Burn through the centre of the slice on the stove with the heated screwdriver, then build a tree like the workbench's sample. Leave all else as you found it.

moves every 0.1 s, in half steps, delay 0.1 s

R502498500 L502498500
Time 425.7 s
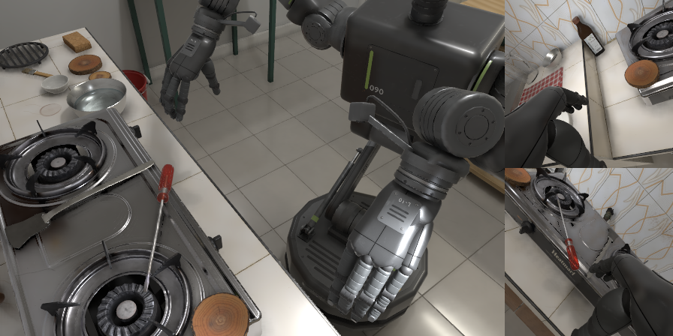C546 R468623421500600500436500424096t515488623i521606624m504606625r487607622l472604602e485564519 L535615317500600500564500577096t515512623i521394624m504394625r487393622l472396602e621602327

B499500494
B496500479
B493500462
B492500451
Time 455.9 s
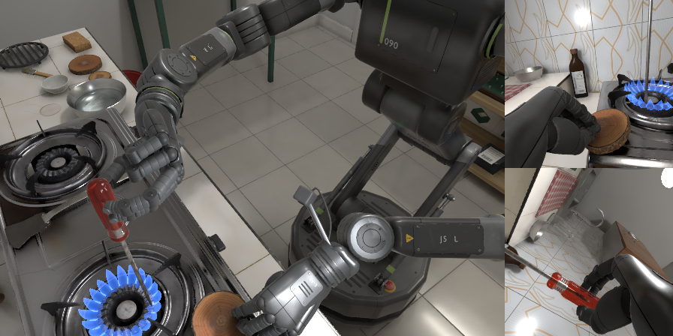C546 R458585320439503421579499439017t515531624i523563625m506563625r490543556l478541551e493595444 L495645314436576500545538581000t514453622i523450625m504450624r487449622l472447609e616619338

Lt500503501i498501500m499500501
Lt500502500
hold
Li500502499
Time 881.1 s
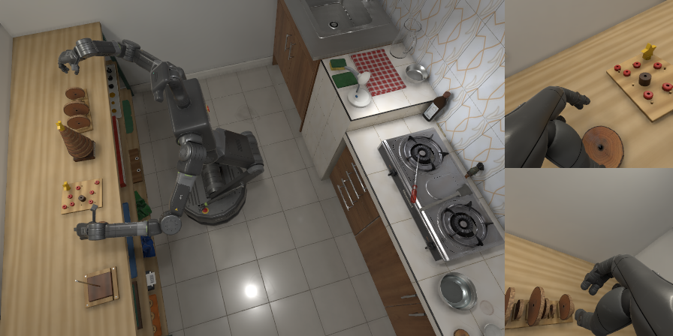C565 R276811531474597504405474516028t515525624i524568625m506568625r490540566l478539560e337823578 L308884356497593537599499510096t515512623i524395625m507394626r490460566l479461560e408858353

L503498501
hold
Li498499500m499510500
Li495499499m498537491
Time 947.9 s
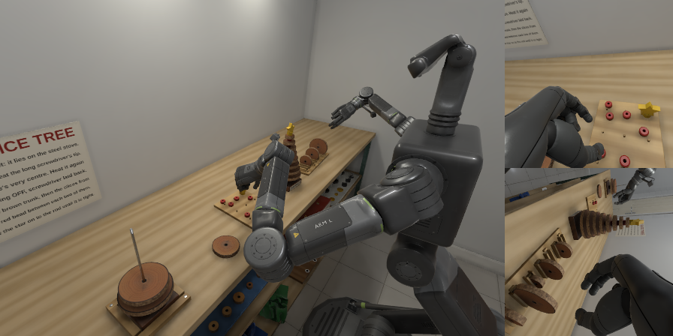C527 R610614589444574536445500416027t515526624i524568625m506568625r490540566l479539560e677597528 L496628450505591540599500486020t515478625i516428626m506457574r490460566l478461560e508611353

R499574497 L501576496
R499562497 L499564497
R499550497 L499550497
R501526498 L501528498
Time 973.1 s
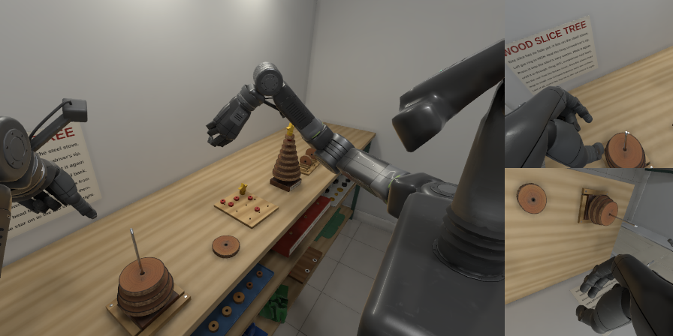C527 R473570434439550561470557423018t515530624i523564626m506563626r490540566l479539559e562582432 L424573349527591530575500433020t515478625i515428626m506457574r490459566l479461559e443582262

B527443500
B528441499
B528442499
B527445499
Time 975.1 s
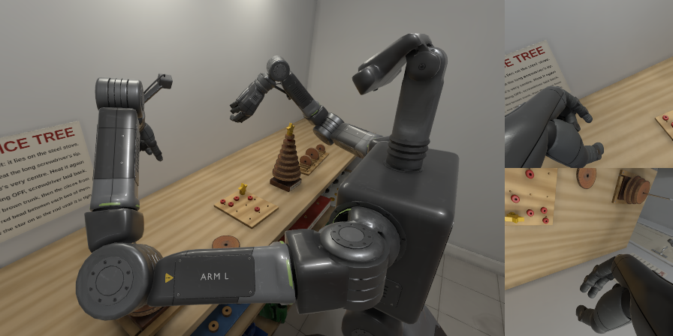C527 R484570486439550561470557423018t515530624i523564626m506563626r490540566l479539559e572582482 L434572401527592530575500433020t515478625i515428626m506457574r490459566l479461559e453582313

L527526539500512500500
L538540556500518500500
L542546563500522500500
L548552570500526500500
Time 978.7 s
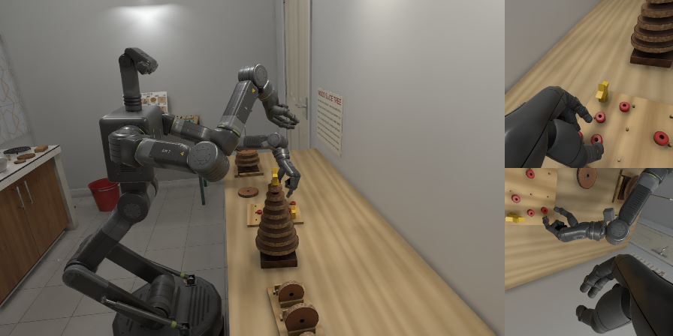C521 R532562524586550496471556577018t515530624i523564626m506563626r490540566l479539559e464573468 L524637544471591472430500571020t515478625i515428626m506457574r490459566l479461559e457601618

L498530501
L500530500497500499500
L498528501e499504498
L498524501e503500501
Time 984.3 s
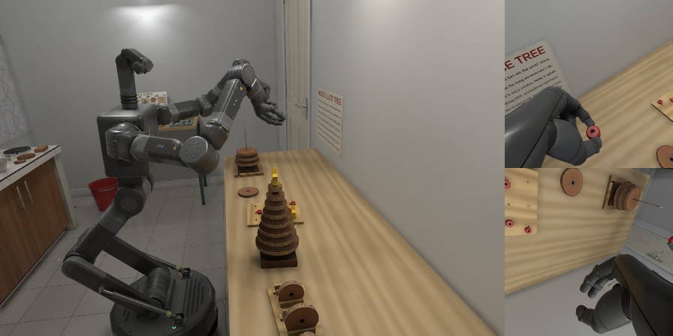C521 R519561546587550496471557577018t515530624i523564626m506563626r490540566l479539559e451573489 L504563644493591459402501517007t516470624i516438625m506455565r490458558l478458553e428569694

B471558499
B472556499
B474552500
B478545500
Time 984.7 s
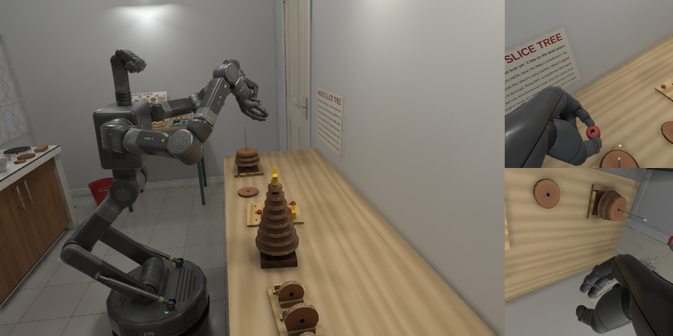C521 R505561569586550495471557577018t515530624i523564626m506563626r490540566l479539559e437573512 L490563666493591459402501518007t516470624i516438625m506455565r490458558l478458553e415569716

B482536500
B487525500
B493514500
hold
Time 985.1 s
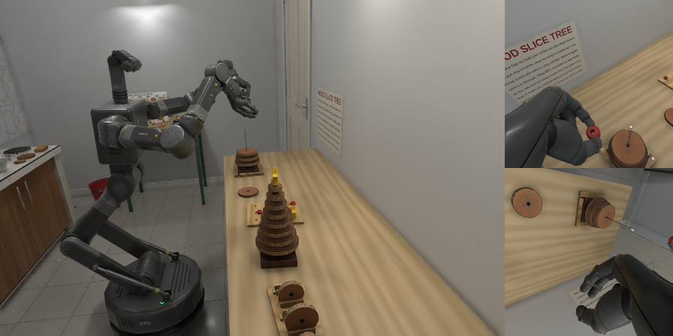C521 R498561580586550495471557577018t515530624i523564626m506563626r490540566l479539559e430574523 L483563678493591459402501518007t516470624i516438625m506455565r490458558l478458553e409569727

hold
hold
hold
L492496507500500500500
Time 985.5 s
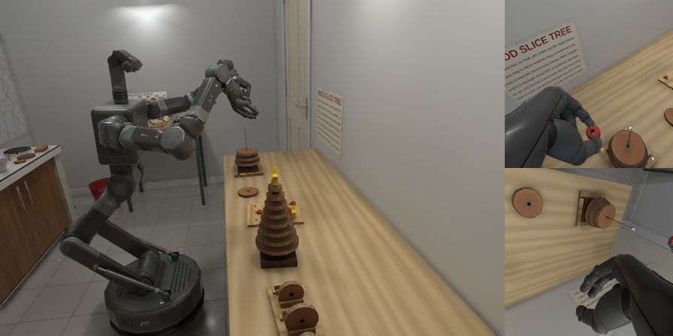C521 R499562578586550495471556577018t515530624i523564626m506563626r490540566l479539559e430573523 L485563676493591459402500518007t516470624i516438625m506455565r490458558l478458553e409569727

hold
hold
hold
hold
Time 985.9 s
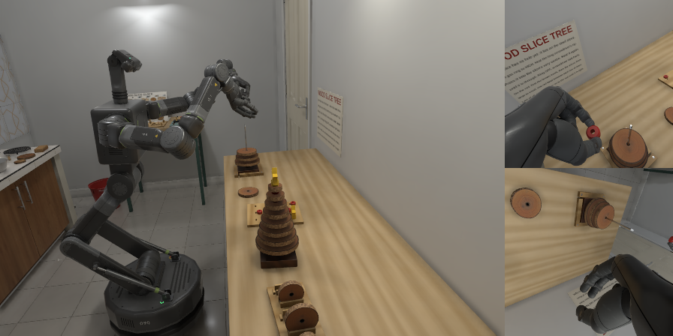C521 R499561579586550495471557577018t515530624i523564626m506563626r490540566l479539559e430573523 L484563677493591459402500518007t516470624i516438625m506455565r490458558l478458553e408569727

hold
R496504500505506504500t500497500i500502500m500503500
R494512501509514511500t500492500i500508500m500509500
R493520504513520516500t500486500i500513500m500514500
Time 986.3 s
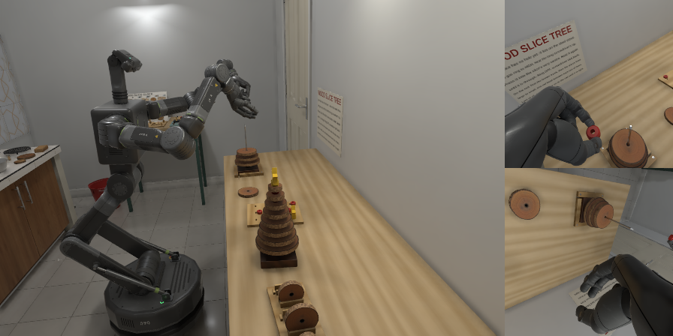C521 R498562579585552494472554579021t515529624i523565626m506565626r490540566l479539559e430574523 L484563677493591459402500518007t516470624i516438625m506455565r490458558l478458553e408569727

R493524504515522519500t500483500i500517500m500517500
R493526504516524521500t500482500i500517500m500517500
R492526502516526521500t500482500i500518500m500517500
R492528502518528520500t500482500i500515500m500517500
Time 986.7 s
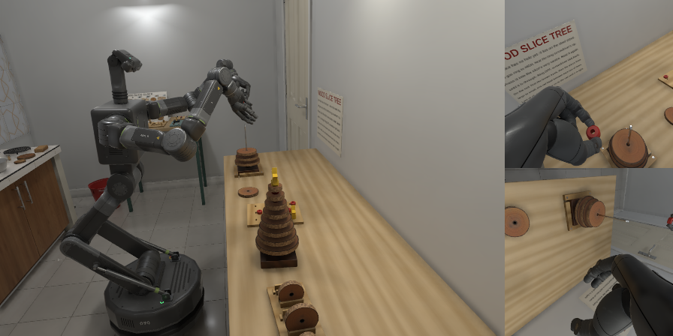C521 R497569580574566486481540590067t515506625i523588626m506588626r490540566l479539559e431577525 L484563677493591459402500518007t516470624i516438625m506455565r490458558l478458553e408569727

R495528503519526522500t500483499i500516499m500518499
R495528503519526522500t500488498i500512498m500513499
R492528502517526523500
R492528502517526523500t500497499
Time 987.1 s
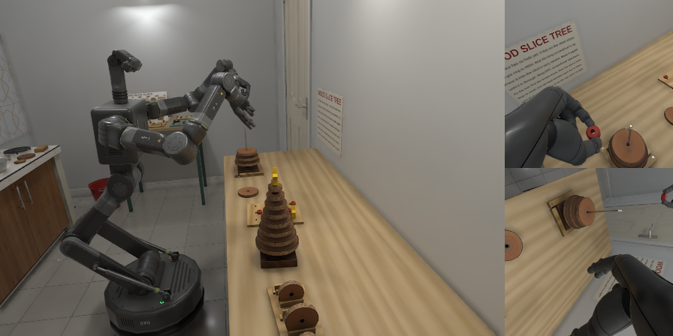C521 R495575581561578483492527596096t515490623i524604625m506605625r490540566l479539559e431579525 L484563677493591459402500518007t516470624i516438625m506455565r490458558l478458553e408569727

R494528501517526523500i500501500
R494530501516528521500
R494530501518528520500
R494528501518526520500
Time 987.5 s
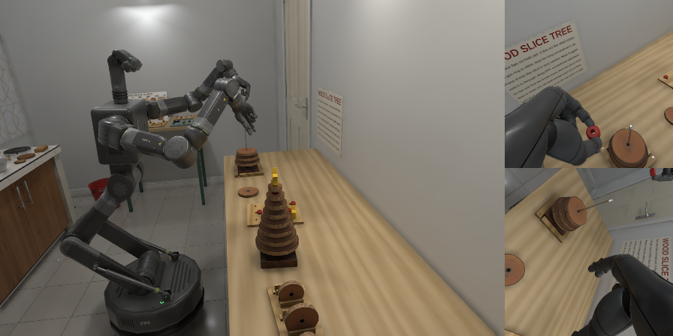C521 R494583581542589483511513599096t515488623i524606624m506606625r490540566l479539559e430584526 L484563677493591459402500518007t516470624i516438625m506455565r490458558l478458553e408569727

R494528501519526522500
R494530501517526523500
R494530501517526523500
R493530499517526523500
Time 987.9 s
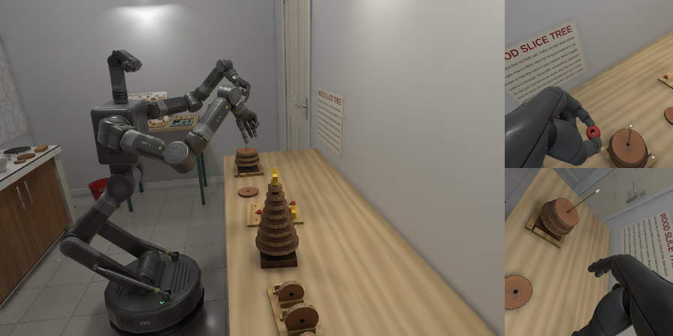C521 R492590582524597489528504596096t515487623i524606624m506606625r490540566l479539559e429589526 L484563677493591459402500518007t516470624i516438625m506455565r490458558l478458553e408569727

R493530499516526521500
R495530498518528520500
R495530498519528522500
R493530499517526523500
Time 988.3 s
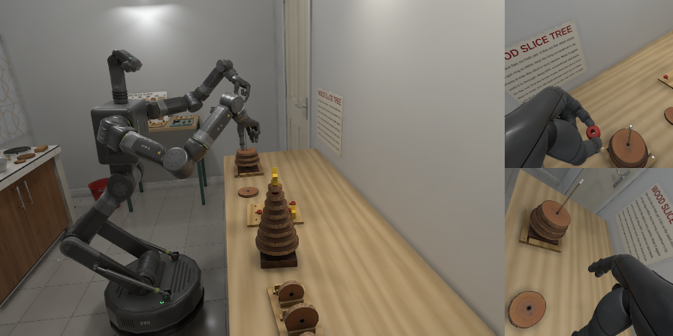C521 R491596582509600498545498590096t515487623i524606624m506606625r490540566l479539559e428593525 L484563677493591459402500518007t516470624i516438625m506455565r490458558l478458553e408569727

R493530499516526521500
R493532499516526521500
R493532499519526522500
R493532499519526522500
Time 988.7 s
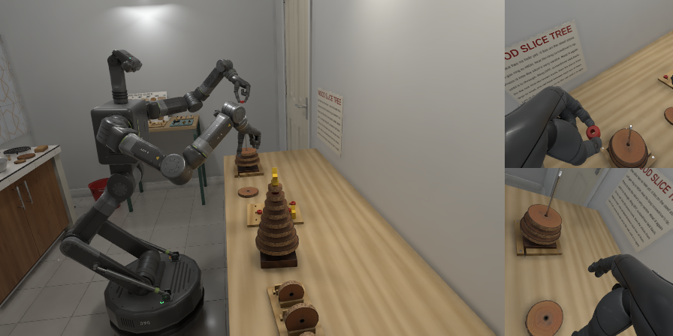C521 R489604583492599512563496577096t515487623i524606624m506606625r490540566l479539559e424601524 L484563677493591459402500518007t516470624i516438625m506455565r490458558l478458553e408569727

R493532499516526521500
R493532499516526521500
R493536499515524519500
R495544498513520516500
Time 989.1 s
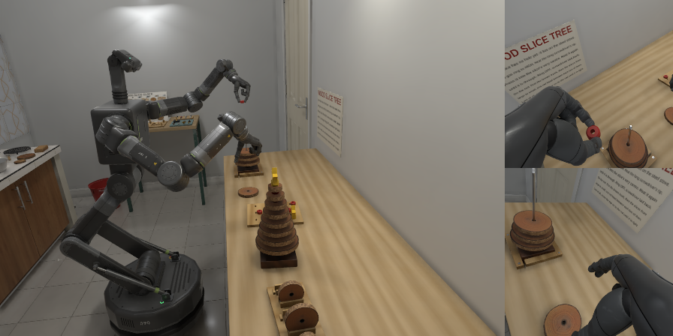C521 R487612583481594526577498564096t515487623i524606624m506606625r490540566l479539559e420607523 L484563677493591459402500518007t516470624i516438625m506455565r490458558l478458553e408569727

R495552498511516512500
R495564498507510508500
R497572499502504503500
R497574499501502502500
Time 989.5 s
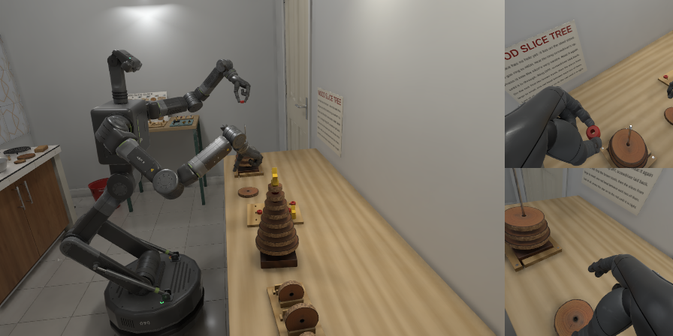C521 R487623583477592533582500557096t515487623i524606624m506606625r490540566l479539559e416612523 L484563677493591459402500518007t516470624i516438625m506455565r490458558l478458553e408569727

R498572501
R498562501 Lt502493498i500506498r500500499
R498548501
R497526499
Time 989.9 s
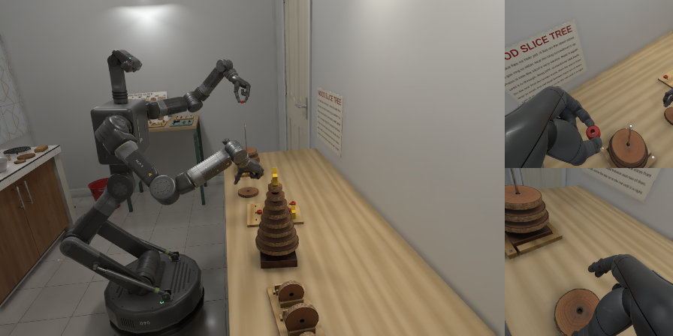C521 R487637583477591534582500557096t515487623i524606624m506606625r490540566l479539559e412618523 L484563677493591459402500518007t516469624i515438625m506455565r490458558l478458553e408569727

hold
R499498498
hold
hold
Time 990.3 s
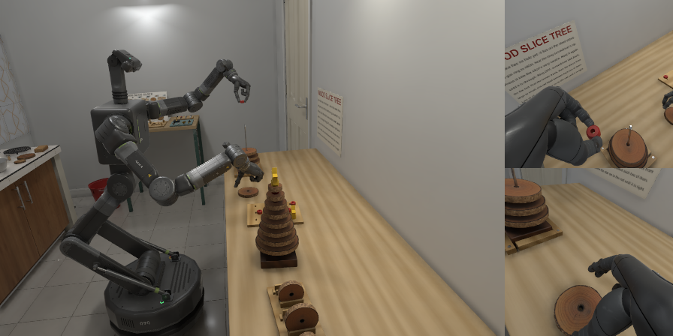C521 R487640583477591533582500557096t515487623i524606624m506606625r490540566l479539559e411619523 L484563677493591459402500518007t517469624i515438625m506455565r490458558l478458553e408569727

R500514500 Lt499494498i501507498
R500532500
R498540501
R498536501
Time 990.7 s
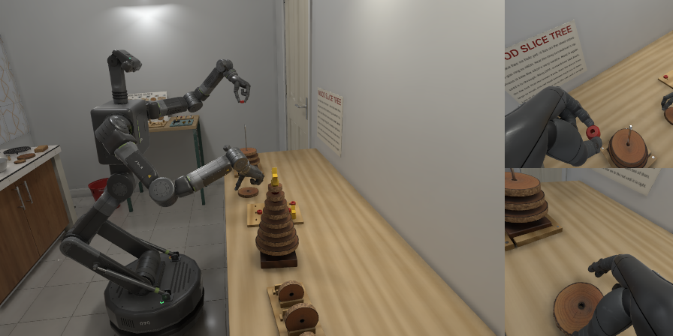C521 R487644583477591533582500557096t515487623i524606624m506606625r490540566l479539559e410620524 L484563677493591459402500518007t516469624i515438625m506455565r490458558l478458553e408569727

R499530498499498498500
R499520498t500508501i500494501m500496500
R498512501t500511501i500492501m500494500
R498504501t500509501i500493501m500494500
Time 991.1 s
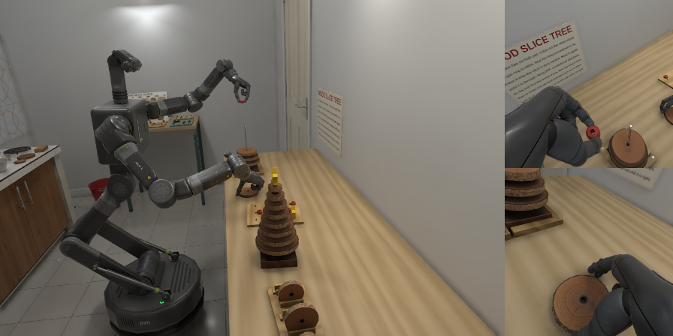C521 R487650583477592533582500558096t515492624i523602625m506604625r490540566l479539559e409622525 L484563677493591459402500518007t516469624i515438625m506455565r490458558l478458553e408569727

Ri500494500m500494500
R497500499t500501501i500499501m500494501
Rt500505501i500499501m500499501
Rt500511502i500497501m500498501
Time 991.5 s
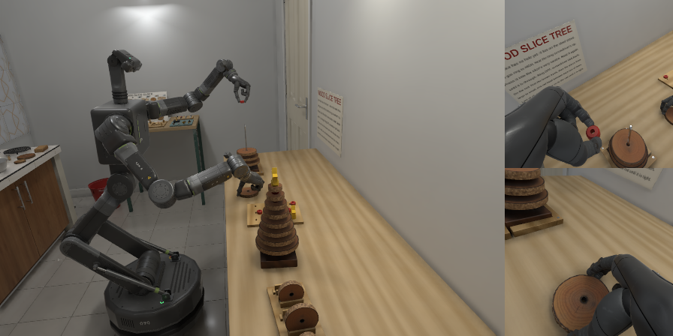C521 R487651584477592533582500557090t515494624i524599625m507600625r490540566l479539559e408623525 L484563677493591459402500518007t516469624i515438625m506455565r490458558l478458553e408569727

Rt500516501i500493500m500495500r500500497l500500498
Rt500518501i499491501m500492500l501500497
Rt500516501
Rr500500497l501501497
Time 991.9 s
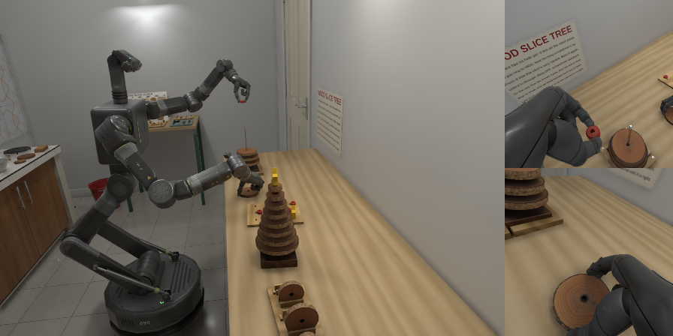C521 R487651583477592533582500557087t515498624i524599625m507601625r490540563l479539557e408623525 L484563677493591459402500518007t516469624i515438625m506455565r490458558l478458553e408569727

R497498499
R497492499r500500497l500500498
R497484499r500500497l500500498
R500466500
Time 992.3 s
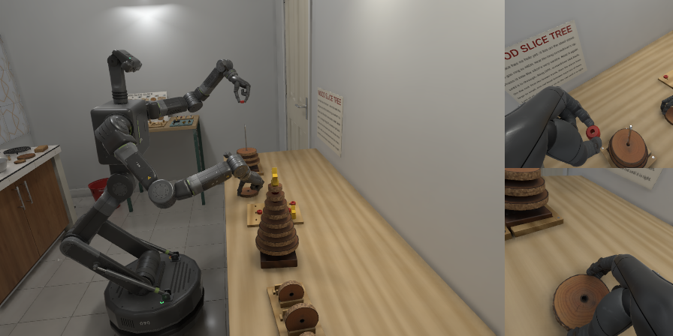C521 R487650583477592533582500558086t515498624i524598625m506601625r491540560l479540554e408623525 L484563677493591459402500518007t516469624i515438625m506455565r490458558l478458553e408569727

R500448500i499495501m500491501r499501497l500501498
R500428500i499500500m500488501l500501498
R497412499
R497398499
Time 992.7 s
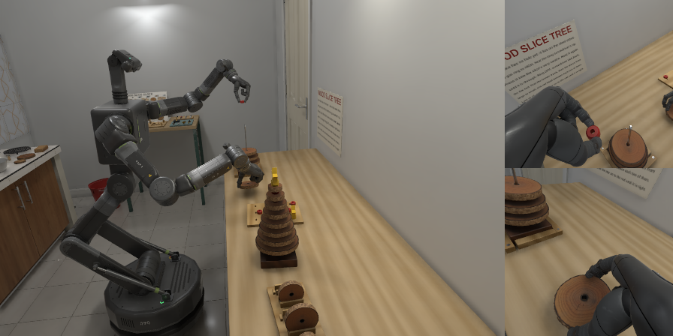C521 R487639584477592533582500557083t515500625i523593626m506602625r490541557l479541552e411620524 L484563677493591459402500518007t516469624i515438625m506455565r490458558l478458553e408569727

R497390504i500499500r500502499l500501499
R499392514501502502500
R498398526500506500500
R497404545500508500500
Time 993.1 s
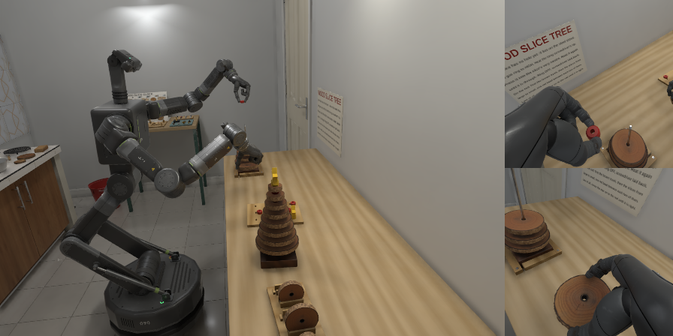C521 R487614586478592533583500556083t515500625i523593626m506602625r490543556l478542551e419610524 L484563677493591459402500518007t516469624i515438625m506455565r490458558l478458553e408569727

R498408558500510500500
R498412567500510500500
R499412572502512499500
R498414574502512499500t498513500m501487500
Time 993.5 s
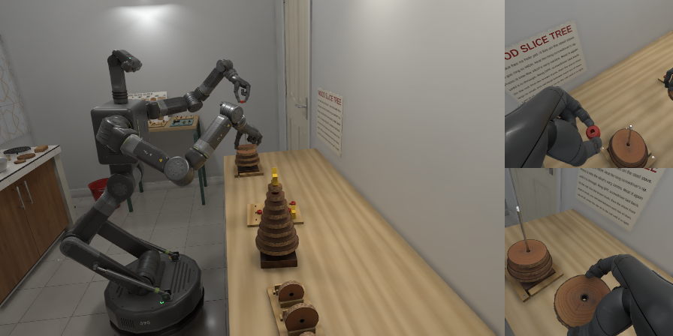C521 R487598598480592535586500550083t515500625i523593626m506602625r490543556l478542551e426603530 L484563677493591459402500518007t516469624i515438625m506455565r490458558l478458553e408569727

R499414572500512500500
R499416572500512500500
R499416572502512499500t500513501m501489500
R498418570500512500500
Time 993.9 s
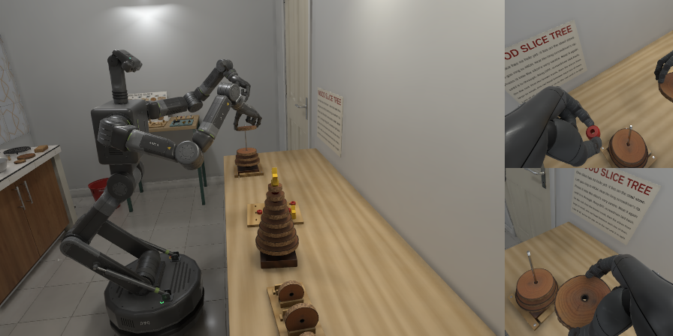C521 R488578616483591537591500541083t514500624i523593626m506602625r490543556l478542551e436589545 L484563677493591459402500518007t516469624i515438625m506455565r490458558l478458553e408569727

R497418568500512500500i500497500e521424550
R496430559499510498500e515420531
R498446542502508499500e509426511
R499468523502504499500e503456505 Lt499494499i501507498
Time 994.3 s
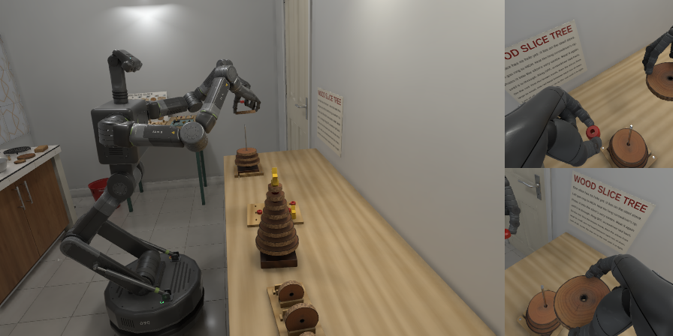C521 R488565628486592537594500535083t514500624i523593626m507602625r490543556l478542551e439577552 L484563677493591459402500518007t516469624i515438625m506455565r490458558l478458553e408569727

hold
hold
R498498497
Rt502513501m500489501 L498500497
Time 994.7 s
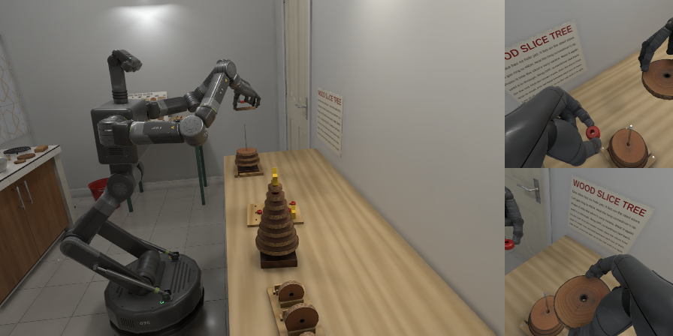C521 R488563630486591538594500534083t514500624i523593626m507602625r490543556l478542551e439571553 L484563677493591459402500518008t515470624i515439625m506455565r490458558l478458553e408569727

L498510485
L501524470
L504540457
L506548449
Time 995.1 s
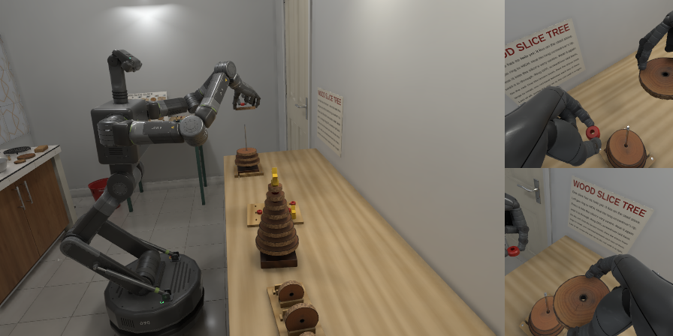C521 R488563630487592538594500534083t516499624i524593626m506602625r490543556l478542551e439571553 L485568672493591459402500518008t515470624i515439625m506455565r490458558l478458553e409572726

L506550444
L505548447
L503542452499500498500
L502532462
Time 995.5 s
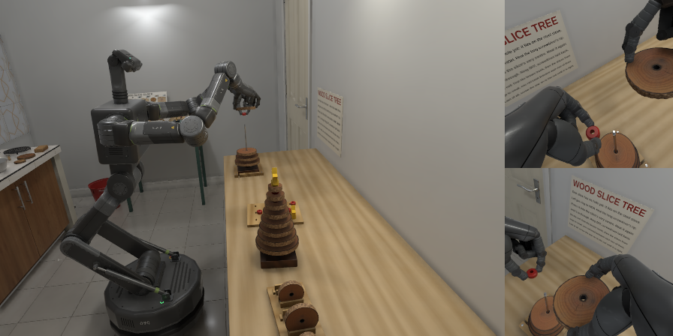C521 R488563630486591538594500534083t516499624i524593626m506602625r490543556l478542551e439571553 L486579661493591459402500518008t515470624i515439625m506455565r490458558l478458553e411578724

L502516478
Lt502493498
hold
Rt499513501 L497498499
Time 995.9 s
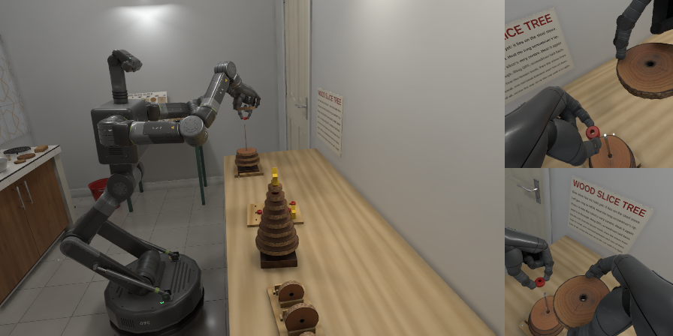C521 R488563630486591538594500534083t516499624i524593626m506602625r490543556l478542551e439571553 L487581659493591459402501518007t516470624i515439625m506455565r490458558l478458553e411579723

hold
hold
L498498497
hold
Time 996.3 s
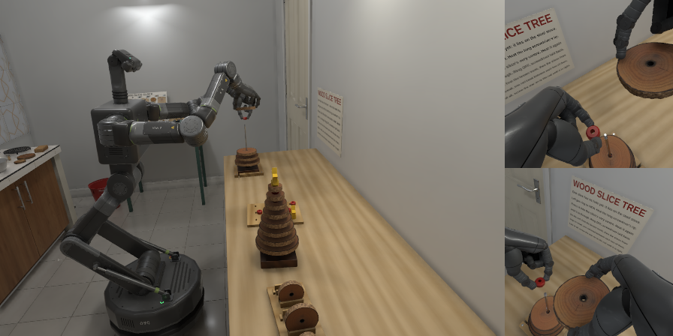C521 R488563630486591538594500534083t515499624i523592626m506602625r490543556l478542551e439571553 L487582659493591459402501518007t516470624i515439625m506455565r490458558l478458553e411579723

hold
hold
L496500489
L495504482499500498500
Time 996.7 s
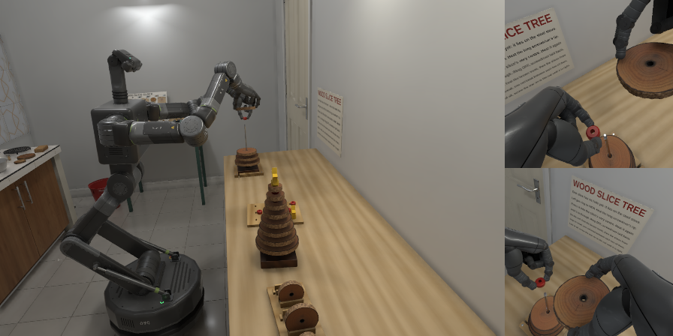C521 R488563630486591538594500534083t515499624i523592626m506602625r490543556l478542551e439571553 L487582659493591459402501518007t516470624i515439625m506455565r490458558l478458553e411579723

L493508479
L492508482501500497500t499494499
L494508485
L498508492
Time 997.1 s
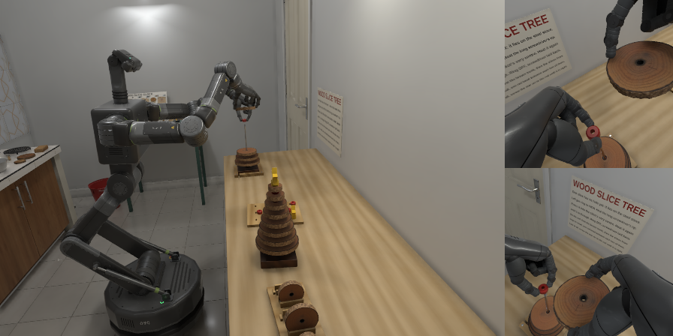C521 R488563630486591538594500534083t515499624i523592626m506602625r490543556l478542551e439571553 L486584655495591459402502518008t515470624i515439625m506455565r490458558l478458553e412581722

L497510495
L496510497
L497512499t501493498
L497516499
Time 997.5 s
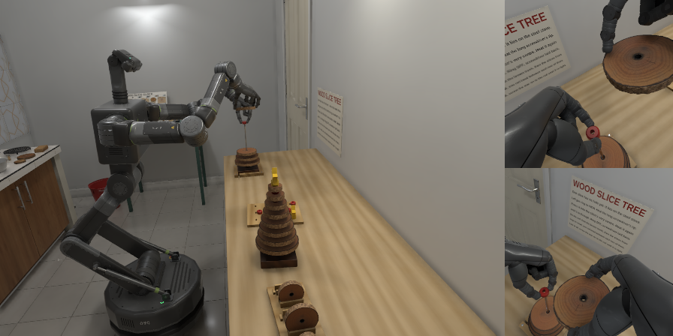C521 R488563630486591538594500534083t515499624i523592626m506602625r490543556l478542551e439571553 L486587654495591459402502518008t515470624i515439625m506455565r490458558l478458553e411583722

L499524498
L497534499
L497550499
L497566499e483532510
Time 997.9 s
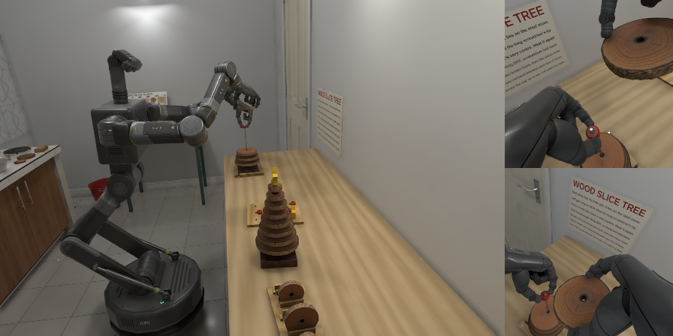C521 R488563630486591538594500534083t515499624i523592626m506602625r490543556l478542551e439571553 L486594654495591459402502518007t515469624i515438625m506455565r490458558l478458553e409587723

L497586499e478538510
L497596499e477544508
L496584497499500498500
L496568497
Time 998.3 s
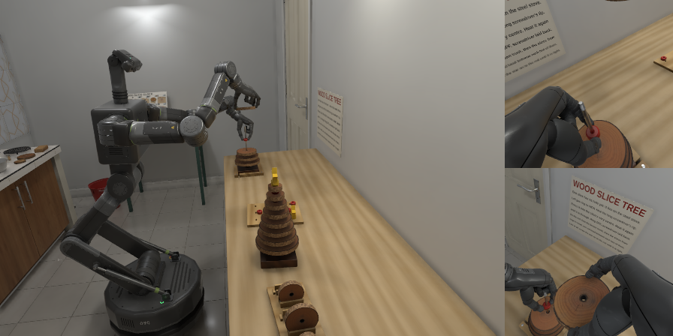C521 R488563630486591538594500534083t515499624i523592626m506602625r490543556l478542551e439571553 L485613654495591459402502518007t515469624i515438625m506455565r490458558l478458553e405595725

L497542499
L497528499t501495499i501505499
L499514498t500499500i500502500
L499510498t500501500i500499500
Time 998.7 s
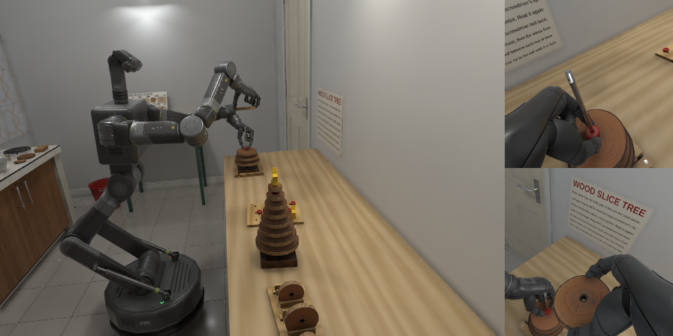C521 R488563630487591538594500534083t515499624i523592626m506602625r490543556l478542551e439571553 L485620654495591459402503518007t515469624i515438625m506455565r490458558l478458553e403598725

Lt500501500
R499502498 L497498499t500502500i500498500
R500518504509500500500 L497484504t500502500i500498500
R503538510517500497500 L498468513t500506500i500494500m500500501r500501501l500501501
